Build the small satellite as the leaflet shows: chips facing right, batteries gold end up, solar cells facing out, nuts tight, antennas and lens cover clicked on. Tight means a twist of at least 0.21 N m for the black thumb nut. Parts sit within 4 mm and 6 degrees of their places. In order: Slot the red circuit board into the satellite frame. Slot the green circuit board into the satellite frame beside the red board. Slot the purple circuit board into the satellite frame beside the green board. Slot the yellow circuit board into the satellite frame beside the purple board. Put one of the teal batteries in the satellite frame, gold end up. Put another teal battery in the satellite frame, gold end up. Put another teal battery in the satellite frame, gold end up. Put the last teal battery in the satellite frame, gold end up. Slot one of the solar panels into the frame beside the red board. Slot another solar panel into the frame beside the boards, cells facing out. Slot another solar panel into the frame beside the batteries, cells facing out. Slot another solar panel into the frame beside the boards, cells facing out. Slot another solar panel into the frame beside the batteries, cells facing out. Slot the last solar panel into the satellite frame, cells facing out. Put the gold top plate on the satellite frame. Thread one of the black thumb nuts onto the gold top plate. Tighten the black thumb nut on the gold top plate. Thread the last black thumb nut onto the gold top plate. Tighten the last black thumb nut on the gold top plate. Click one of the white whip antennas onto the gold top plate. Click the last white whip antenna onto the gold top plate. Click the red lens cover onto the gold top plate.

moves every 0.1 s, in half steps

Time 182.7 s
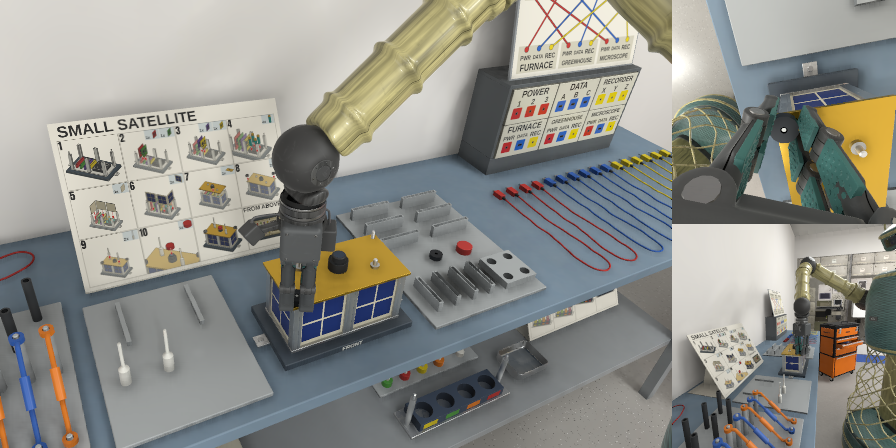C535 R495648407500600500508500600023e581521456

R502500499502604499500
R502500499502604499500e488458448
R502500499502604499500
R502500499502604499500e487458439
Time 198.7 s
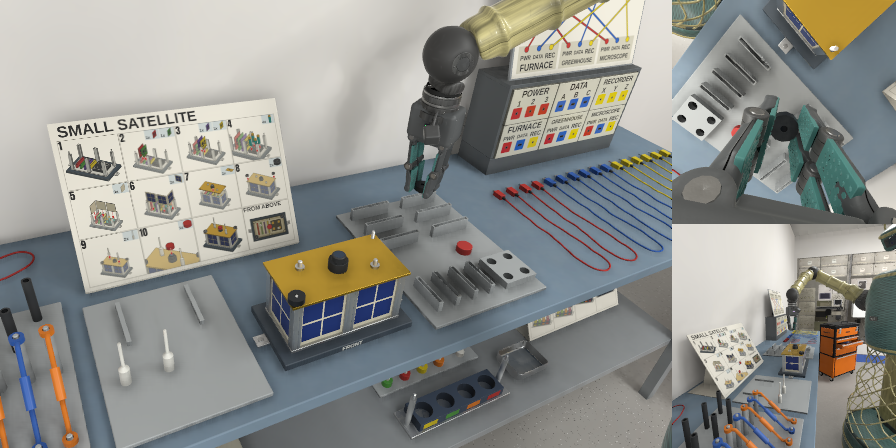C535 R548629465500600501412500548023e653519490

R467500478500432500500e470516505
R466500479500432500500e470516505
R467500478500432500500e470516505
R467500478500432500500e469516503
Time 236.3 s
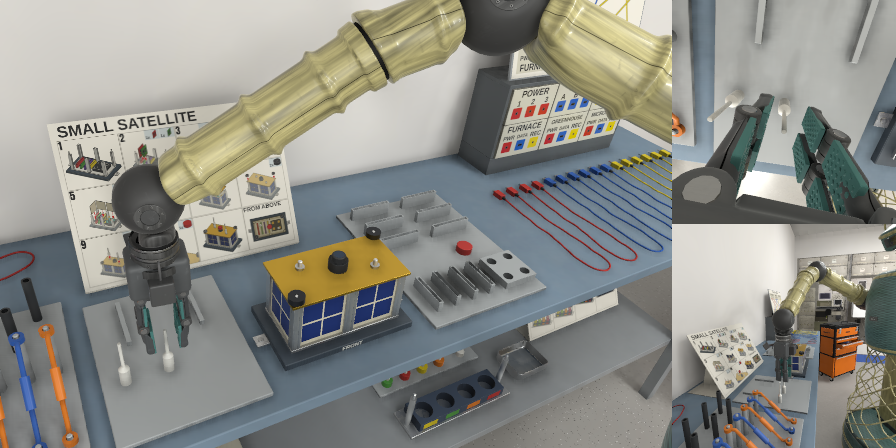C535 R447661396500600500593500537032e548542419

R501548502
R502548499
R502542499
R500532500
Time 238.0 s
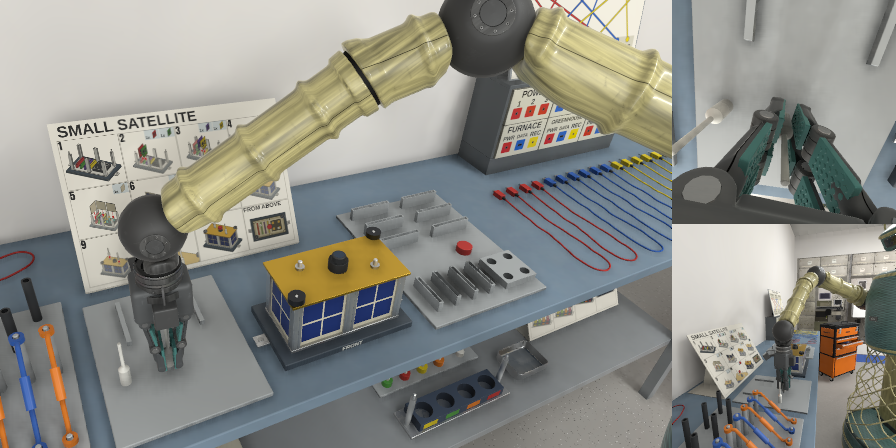C535 R448670396500600500593500537011e546546419

R502438499e514464508
R500424500e517456504
R500408500e521446503
R503400501e524444504
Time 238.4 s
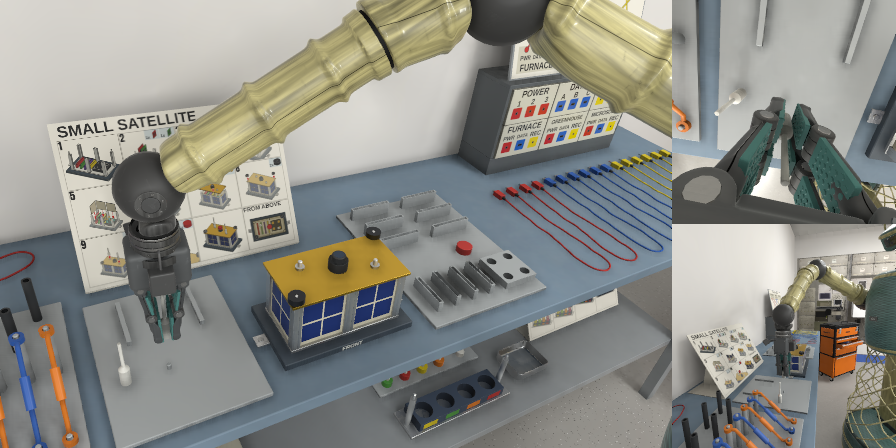C535 R448653396500600500593500537011e550536420

R510404505e529442508
R533422522e540438522
R555442538e551436539
R574468550500502500500e555442550
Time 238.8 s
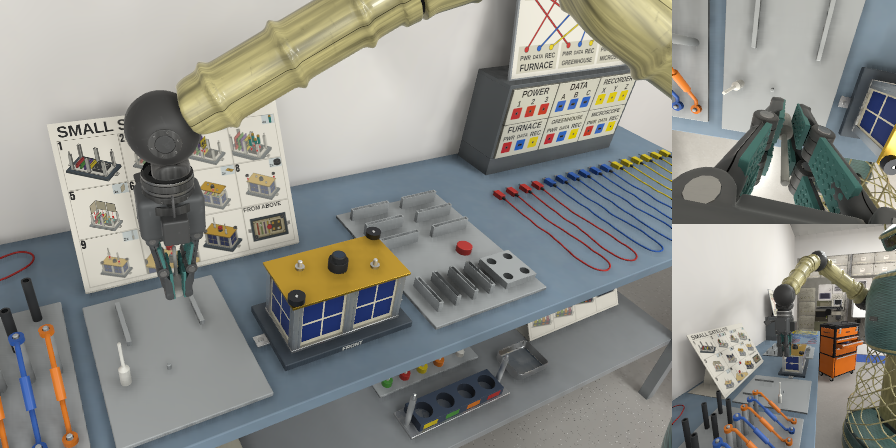C535 R454635401500600500593500537011e559522425

R582488555
R582500555499502498500
R582502555e558462551
R585500555499502498500e559466552
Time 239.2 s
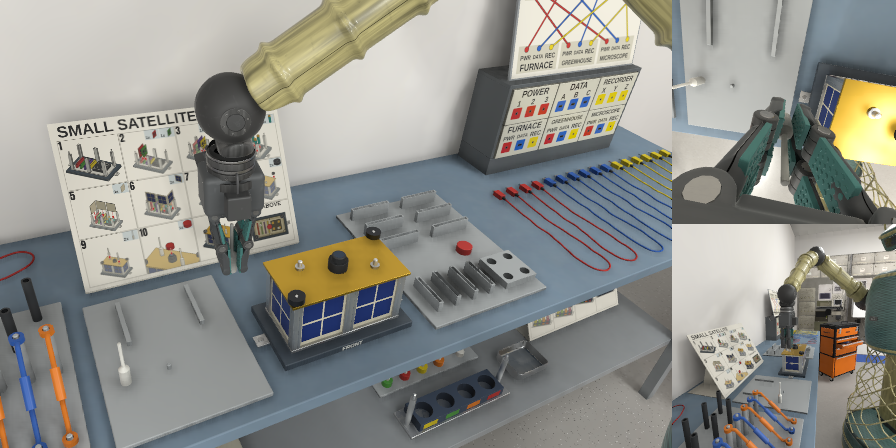C535 R470634411499600500593501536011e572511436

R584500558e561466547
R580502556e558472543
R576506549501502497500e553478539
R558516539
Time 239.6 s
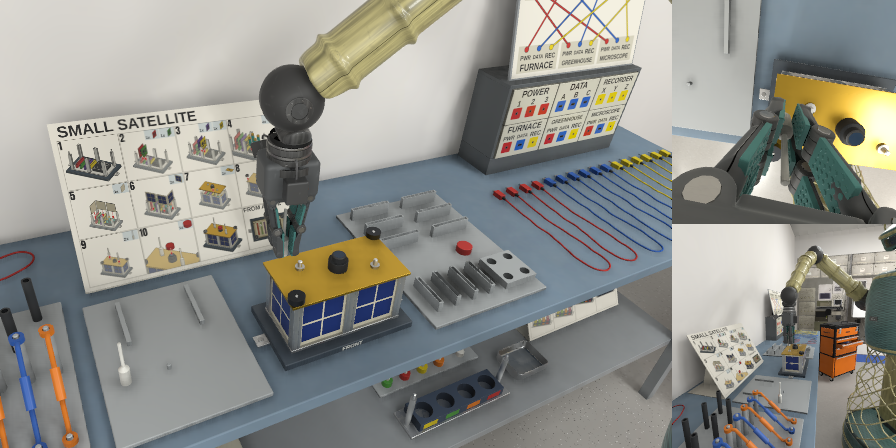C535 R491635424499600500594501534011e585505445

R537522524
R516516511
R504504502500500500500
hold
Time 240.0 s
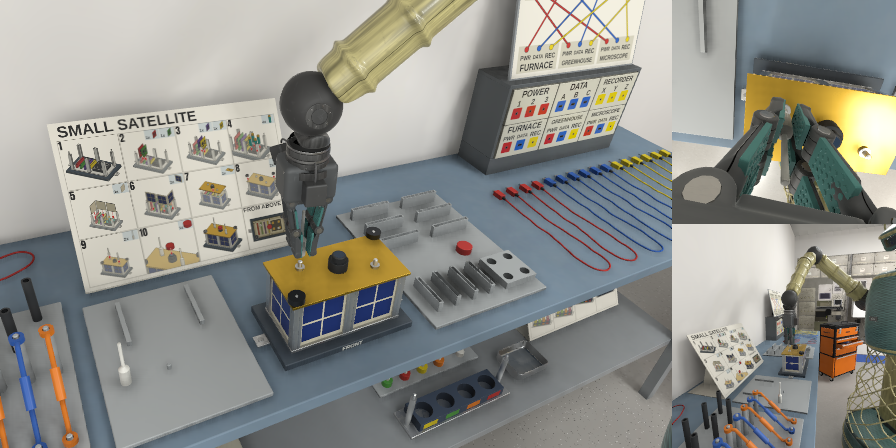C535 R496638428500600500594500534011e587504448

hold
R499510498501500497500
R499520498
R500522500501502497500
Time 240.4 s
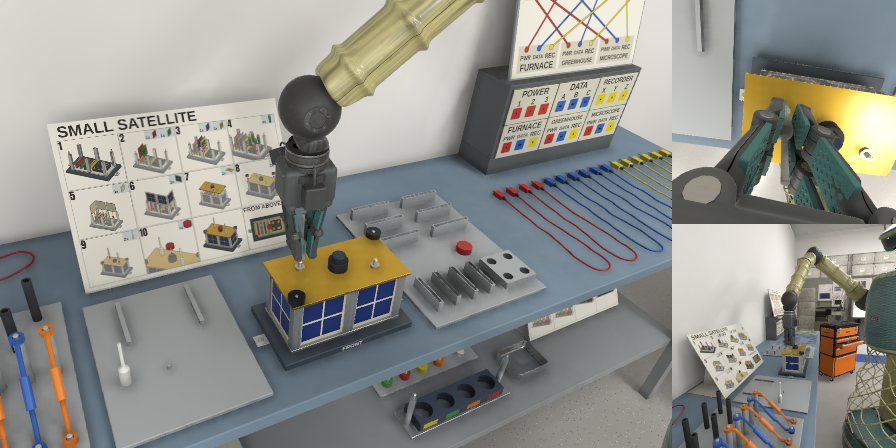C535 R496640428501600500594499534011e586506447

R501518502
R500516500
R502518499
R500520500
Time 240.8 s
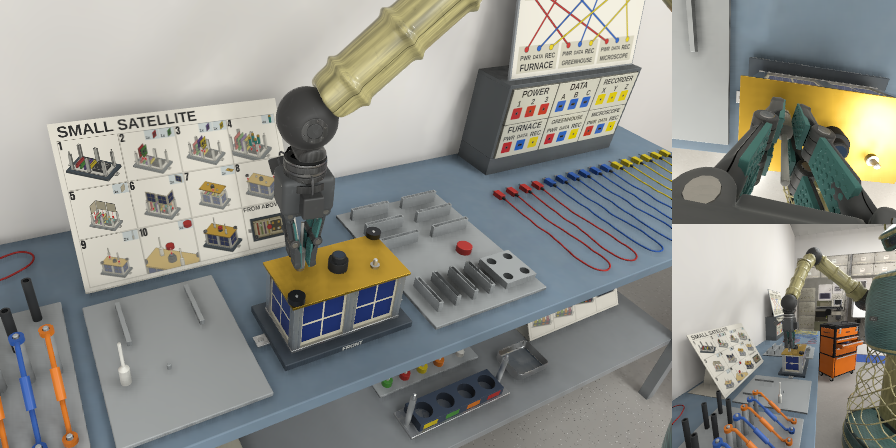C535 R496644428502600500594498533011e584507447

R502518499
R502516499
hold
R502514499
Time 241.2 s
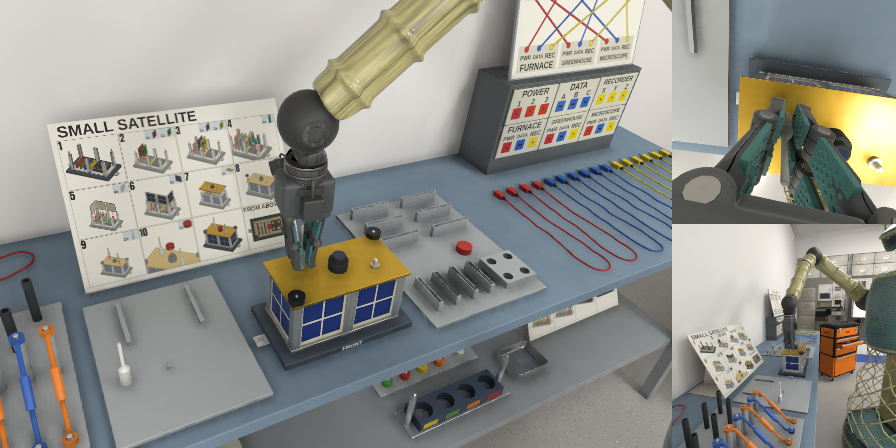C535 R496644428501600500594499533011e583507446

R502508499e500508507
R502502499
R502496499
R502494499
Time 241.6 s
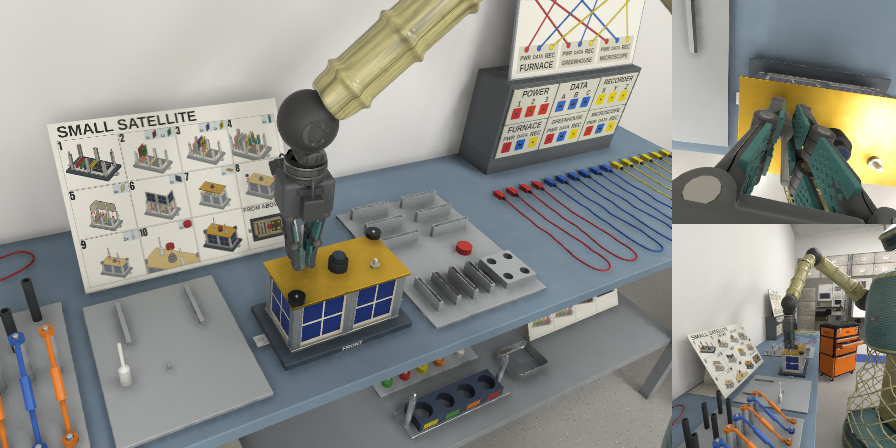C535 R496644428501600500594499533011e584507447

hold
hold
R502496499
R502500499499500498515
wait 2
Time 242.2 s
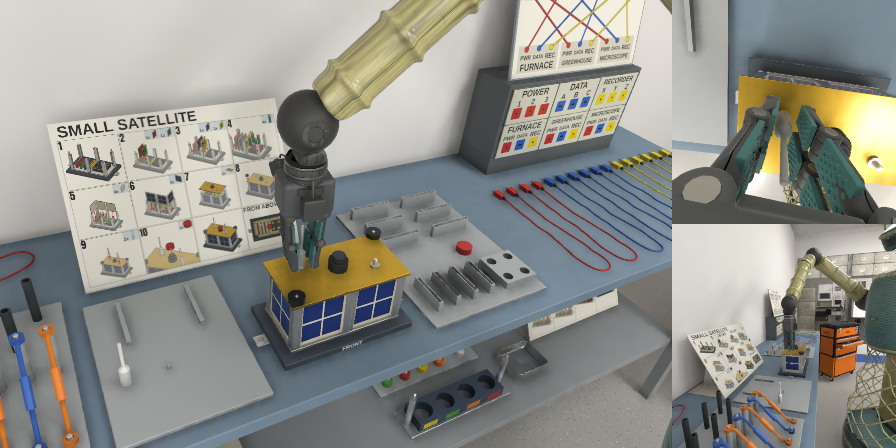C535 R496644428502600500594498533026e584508447

hold
R499496498
R499474498
R500448500
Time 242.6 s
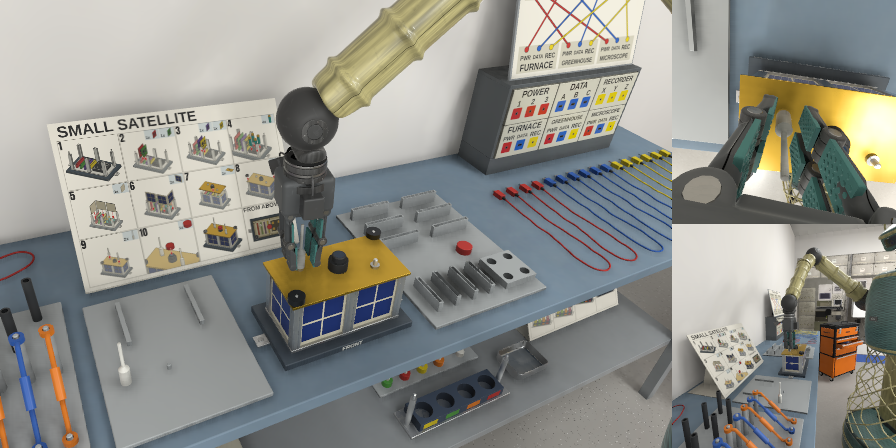C535 R496642428502600500594498533026e585507447

R500432500e530470502
R499430498e530472502
R490432495500498500500e523474495
R476436484500496500500e509482487
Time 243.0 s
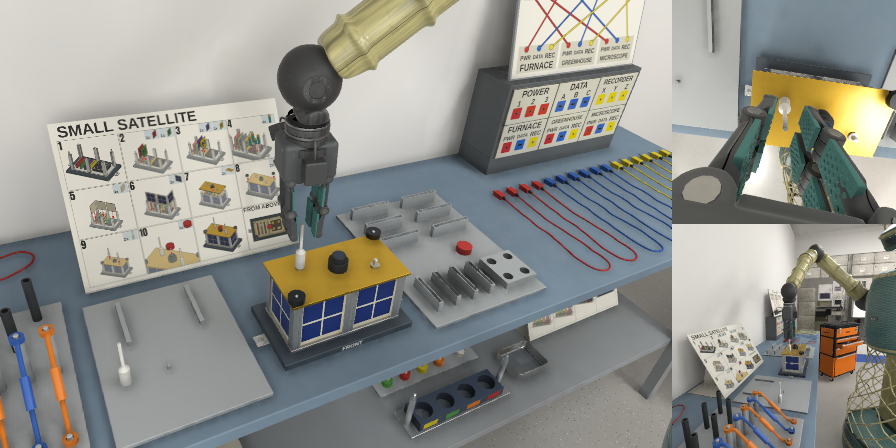C535 R495627427502600500594499534026e591500446

R451456467500492500500e479502478
R427480452500488500506e449522468
R412498444500486500500e434536464
R411502443500486500500e432540460
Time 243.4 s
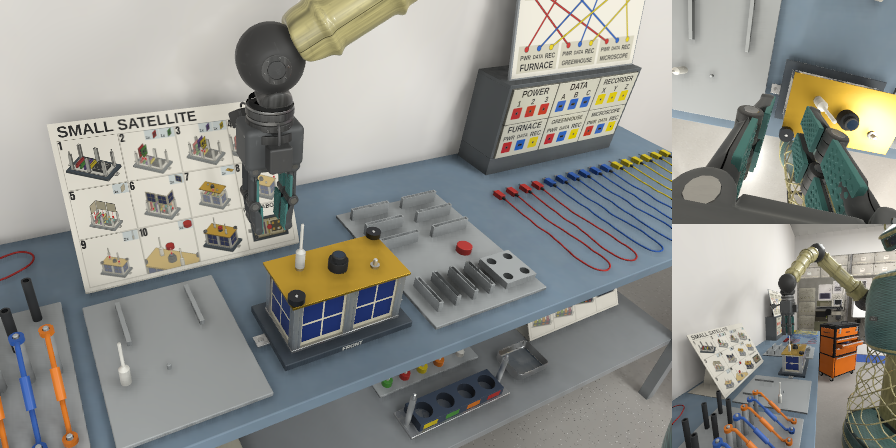C535 R483620420501600500592499540030e582504440

R414500443501486502500e434542459
R415500445501486502500e437544457
R414502443499486503500e438546454
R411504443499486503500e438550451
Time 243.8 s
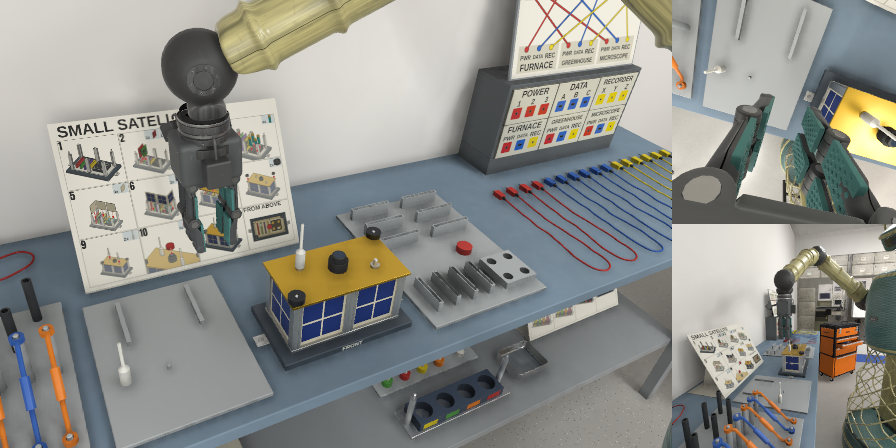C535 R461621406502600500586499551032e567514431

R414504443499486503500e439554449
R418510445501486502500e440560446
R421522451501486502500
R427540456499488503500
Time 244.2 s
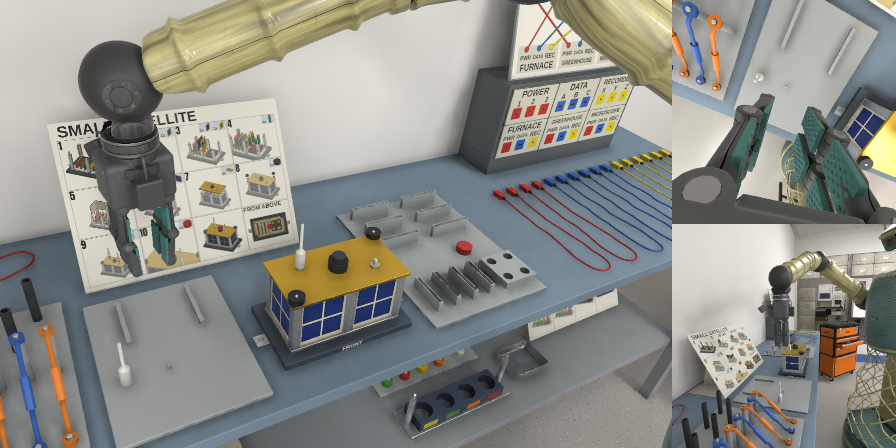C535 R445622395502600500581499559032e553527419

R444558464499492503500
R461572475502494503500
R478578488502496503500e474558486
R492580495
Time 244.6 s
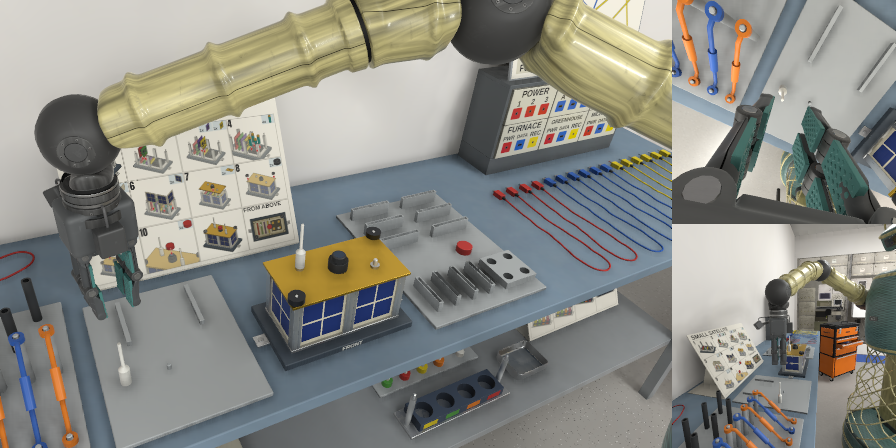C535 R433637388501600500577499564032e545542411

R497568499
R500548500
R500524500
R501506502
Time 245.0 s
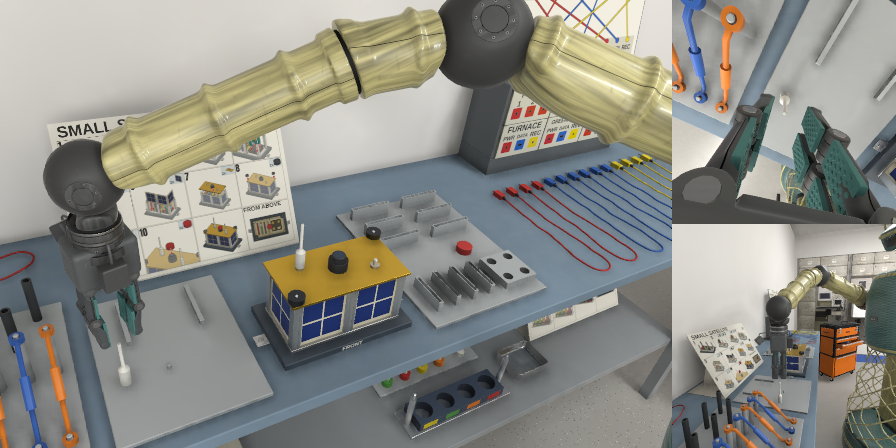C535 R433649388500600500577500564032e543548411

R501500502
hold
R500502500
R500518500
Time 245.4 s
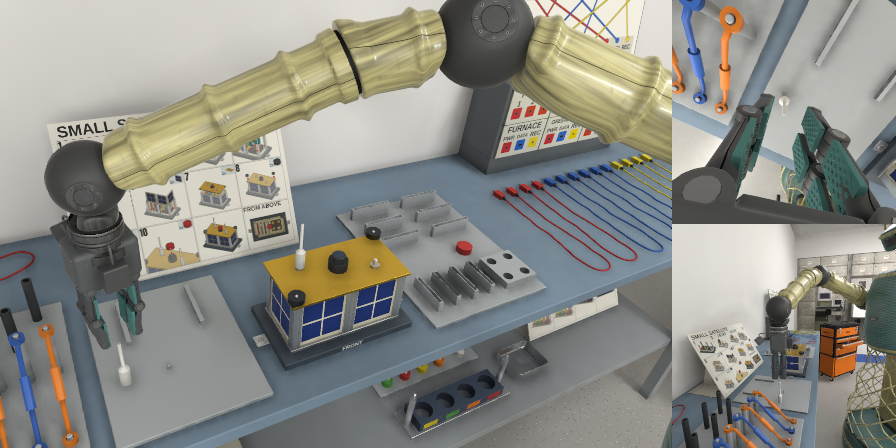C535 R433649388500600500577500564032e543548411

R500536500
R502548499
R502550499e494532506
R502548499
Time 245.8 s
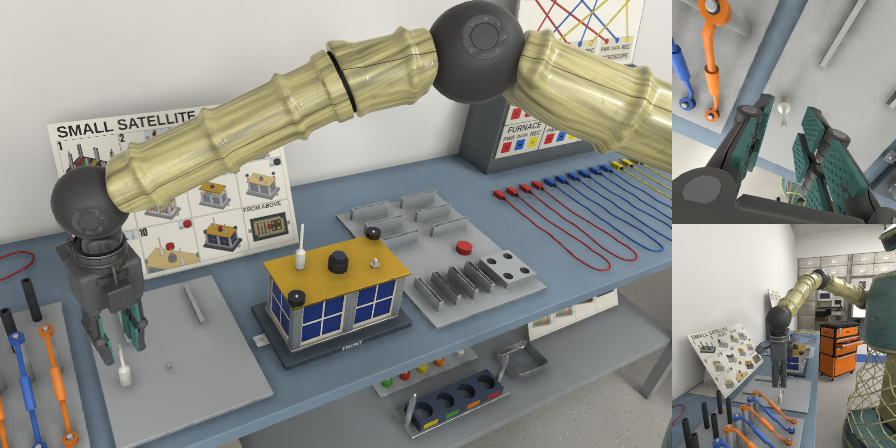C535 R433658388500600500577500564032e542554411

R501548502
R500548500
R502548499
R502540499
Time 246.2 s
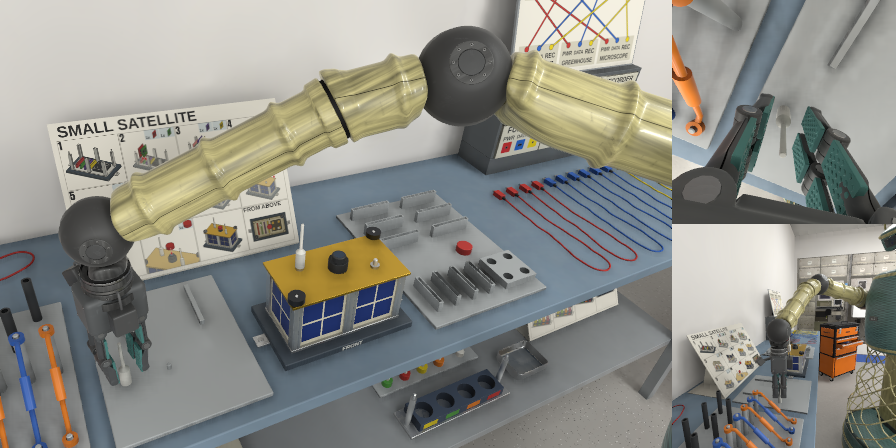C535 R433669388500600500577500564032e540561410

R500530500
R500516500
hold
hold
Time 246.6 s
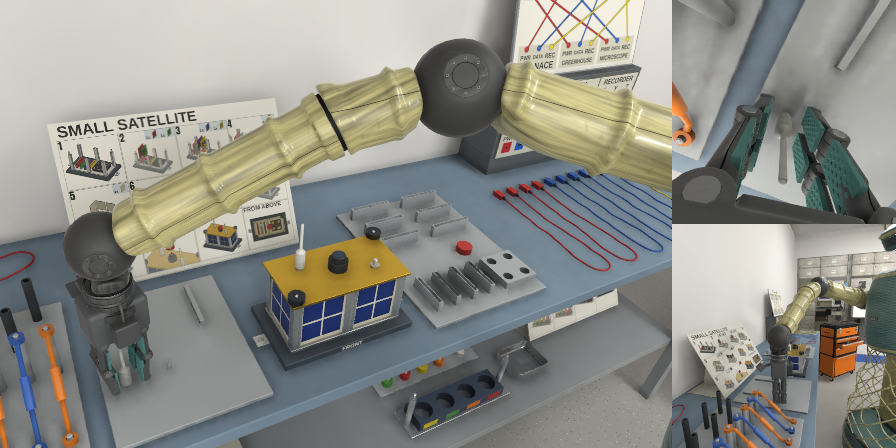C535 R433673388500600500577500564032e539563410

R501500502498500501468
R500500500
hold
hold
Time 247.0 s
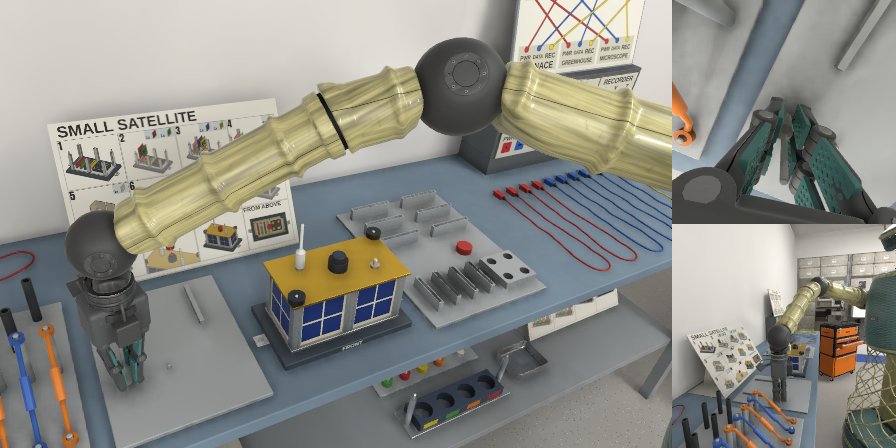C535 R433673388500600499577501564011e540563411

hold
hold
R501496502
R500480500
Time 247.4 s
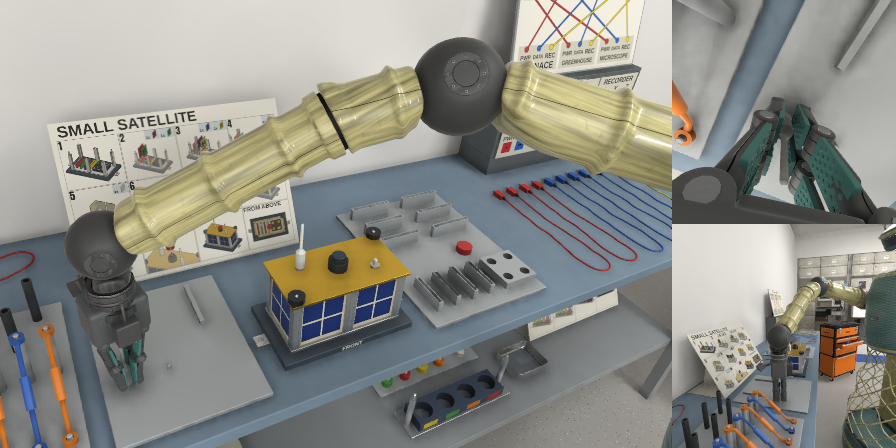C535 R433673388500600500577501564011e540563411

R500460500
R502442499e506466506
R502434499e508460505
R500418500e512450504
